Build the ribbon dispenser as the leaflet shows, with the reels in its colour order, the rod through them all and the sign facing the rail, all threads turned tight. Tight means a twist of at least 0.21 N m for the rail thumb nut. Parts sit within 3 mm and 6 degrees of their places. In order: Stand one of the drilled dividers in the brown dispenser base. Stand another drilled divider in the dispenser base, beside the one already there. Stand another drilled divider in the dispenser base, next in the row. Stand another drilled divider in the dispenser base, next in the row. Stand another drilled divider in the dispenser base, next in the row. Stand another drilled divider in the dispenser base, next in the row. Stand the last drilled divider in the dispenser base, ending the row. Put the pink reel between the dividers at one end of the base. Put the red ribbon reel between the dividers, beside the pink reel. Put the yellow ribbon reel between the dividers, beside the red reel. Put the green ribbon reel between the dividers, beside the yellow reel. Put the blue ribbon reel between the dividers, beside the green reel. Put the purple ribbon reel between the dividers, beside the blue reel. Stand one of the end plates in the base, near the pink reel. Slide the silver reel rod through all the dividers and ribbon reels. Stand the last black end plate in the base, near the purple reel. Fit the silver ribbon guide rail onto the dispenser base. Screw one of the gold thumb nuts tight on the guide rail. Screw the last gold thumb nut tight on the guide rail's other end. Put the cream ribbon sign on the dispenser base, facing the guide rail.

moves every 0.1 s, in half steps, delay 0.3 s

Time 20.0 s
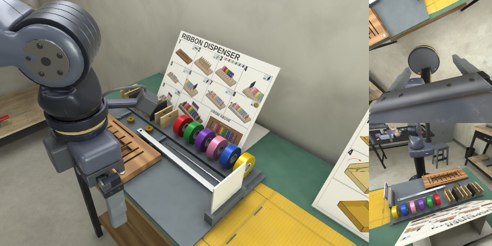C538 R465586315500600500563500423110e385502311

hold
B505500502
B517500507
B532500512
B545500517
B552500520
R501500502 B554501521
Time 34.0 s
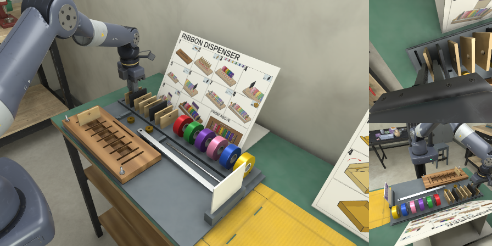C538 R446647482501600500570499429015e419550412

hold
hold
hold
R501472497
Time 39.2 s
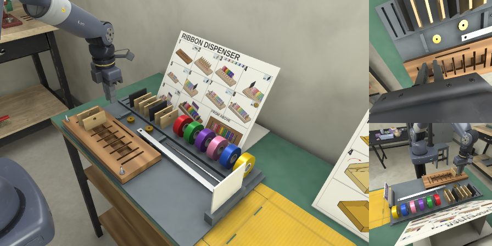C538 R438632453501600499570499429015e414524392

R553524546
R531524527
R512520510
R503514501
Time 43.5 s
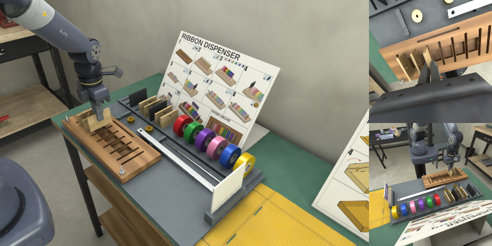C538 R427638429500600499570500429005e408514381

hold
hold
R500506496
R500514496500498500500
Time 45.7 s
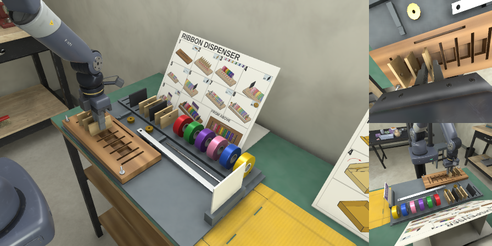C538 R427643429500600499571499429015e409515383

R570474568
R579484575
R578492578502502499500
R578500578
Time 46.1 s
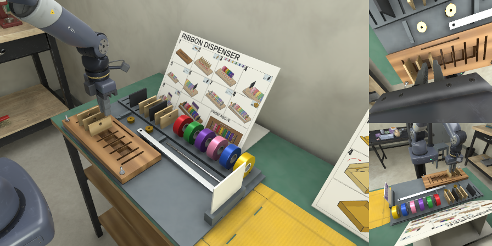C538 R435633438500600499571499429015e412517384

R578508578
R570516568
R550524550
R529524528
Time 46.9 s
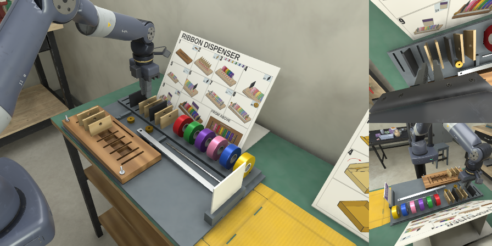C538 R462637466500600499570500429015e426539401

hold
hold
R499516498
R499534498
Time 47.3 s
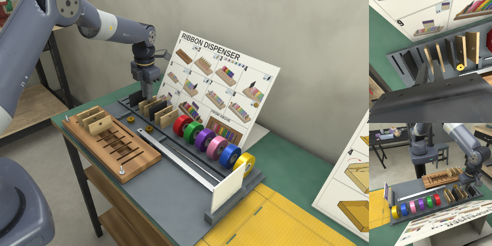C538 R462639466500600500570500429015e427539401

R499536498
R499526498
R499516496
R499508496
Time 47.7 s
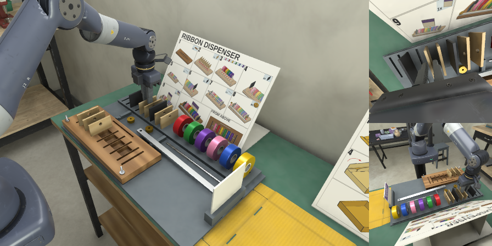C538 R462645466500600500570500429015e427542403

R499504498
hold
hold
R499498498500500500484
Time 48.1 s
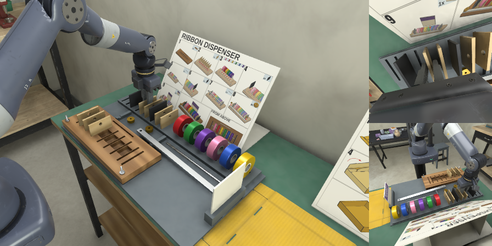C538 R462648466500600500570500429015e428544403

hold
hold
hold
hold
hold
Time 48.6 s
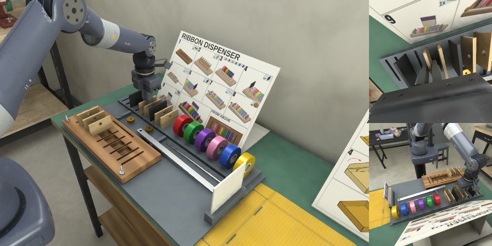C538 R462648466500600500570500429006e428544404

R501474497
R498448494
R487430477
R471430457
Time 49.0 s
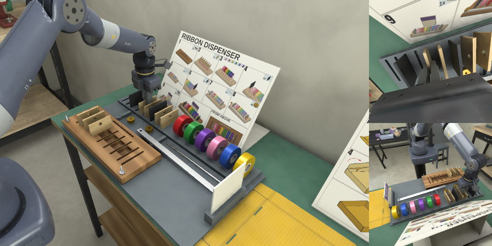C538 R462646466500600500570500429005e428543403

R458442439
R451464424
R445482416
R444492412
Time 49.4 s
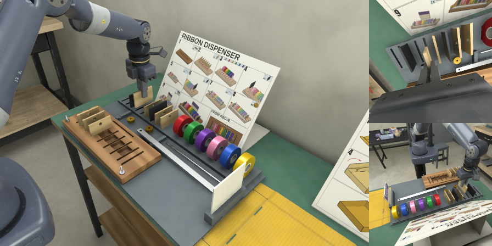C538 R456632458501600500570500429005e422529394

R444500412498500501500
R445506414
R447516419
R452522428
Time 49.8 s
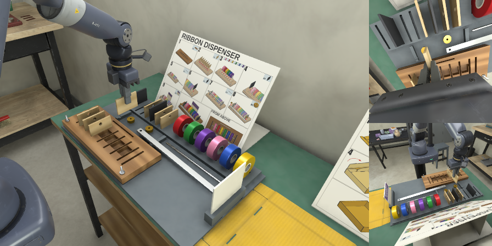C538 R444630439501600500570500429005e415517383

R466526449
R480526469
R491522486
R498514494
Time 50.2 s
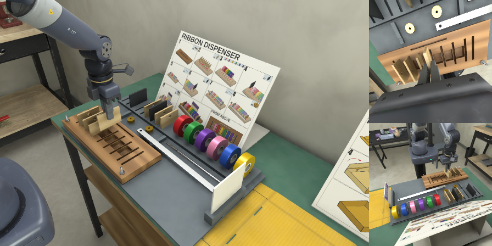C538 R435635425501600500570499429005e411512376

R501508497
R502504499
hold
hold
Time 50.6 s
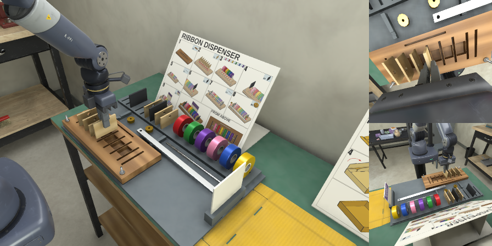C538 R434639423500600499570499429005e411513378

hold
hold
R499500498
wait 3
R499506498
R499514498502500499500
R499520498
R499520498
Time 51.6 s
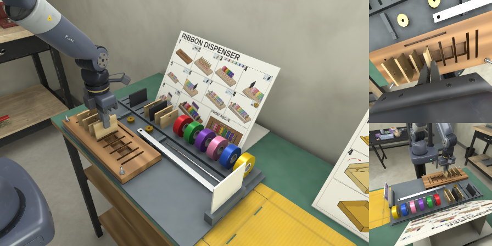C538 R434639423500600499570499429005e412513379

R499518498
R499514498
hold
hold
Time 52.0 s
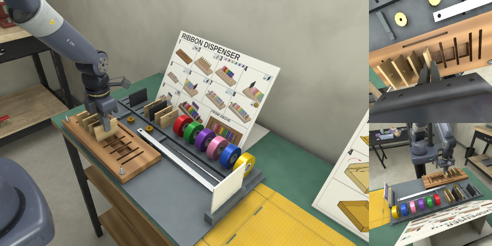C538 R433644423501600500570499429005e413515381

hold
R499498498500500500510
hold
hold
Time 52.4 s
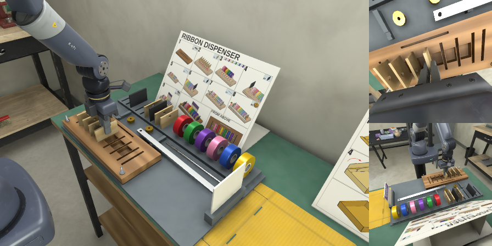C538 R433645423501600500570500429005e413516382

R502500499
R502486499
R501460497
R512446510
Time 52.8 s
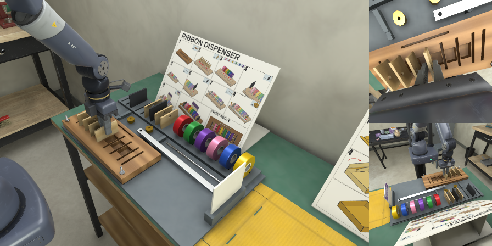C538 R433645423501600500570499429015e413516382

R531450533
R553462557
R567476571
R574486579
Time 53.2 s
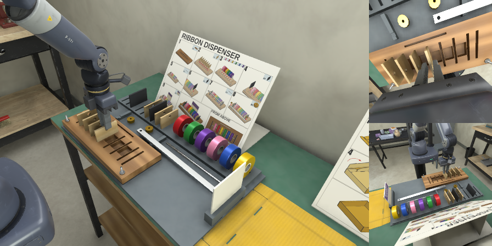C538 R435637425501600500570500429015e412513378

R575494581
R575500583500500500500
R575508581
R564516570
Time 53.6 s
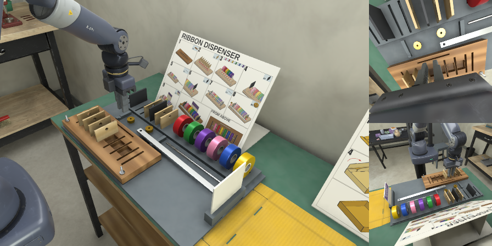C538 R450632441500600500570499429015e419521386

R547524551
R528524530
R513520512
R503514501
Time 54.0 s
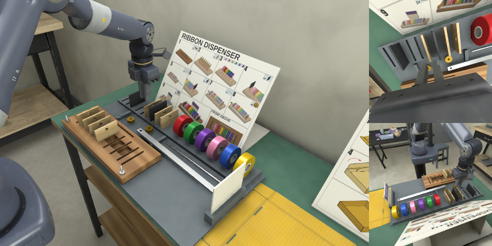C538 R464634458500600499570499429015e428535397

R499508498
R499504498
hold
hold
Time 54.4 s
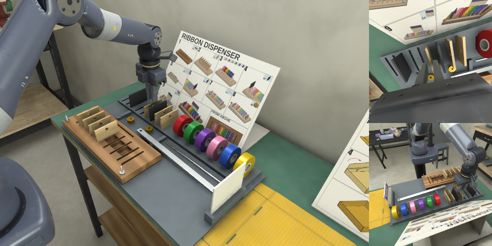C538 R467639461500600499570499429015e429538399

hold
R500516496
R500532496
R500534496
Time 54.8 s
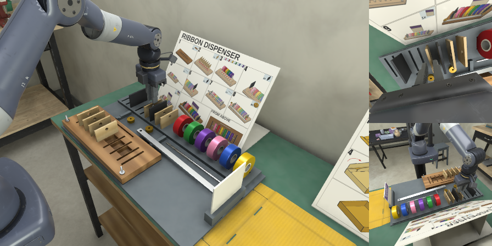C538 R467639461500600500570499429015e429538399

R499524498
R499518498
R499512498
hold
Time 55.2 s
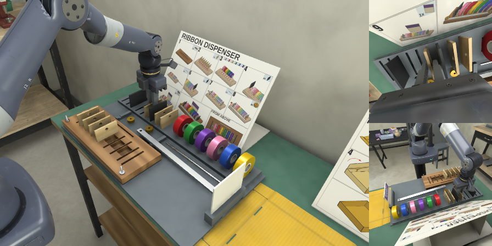C538 R467646461500600500570499429015e430541400

hold
R499498498500500500484
hold
hold
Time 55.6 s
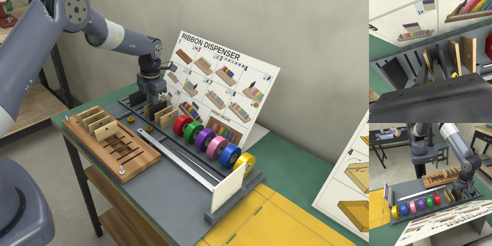C538 R467648461500600500570499429015e431542401

hold
hold
hold
R499472498
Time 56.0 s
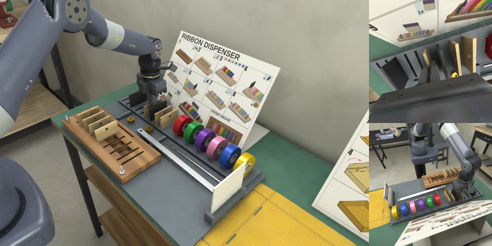C538 R467648461500600499570499429005e431542401

R498444494
R487424475
R474424452
R461436434
R451454420
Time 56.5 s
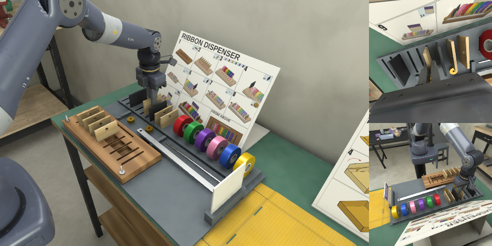C538 R467640460501600500570499429005e429539399

R446470411
R445482409
R445494407
R445506409
